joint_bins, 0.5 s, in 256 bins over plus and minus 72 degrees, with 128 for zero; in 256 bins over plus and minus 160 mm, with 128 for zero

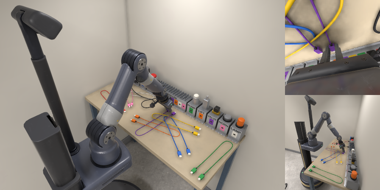R joints -6 46 93 -11 17 17, 591 49 17, 41 -1 -91, 1 100 0, 18. Torso joints 517. Base. Camera -222 -645 939, 52 61 -60, 75 -66 -3

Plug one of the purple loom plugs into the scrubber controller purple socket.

128 125 128 129 131 126 0 128 128 128 128
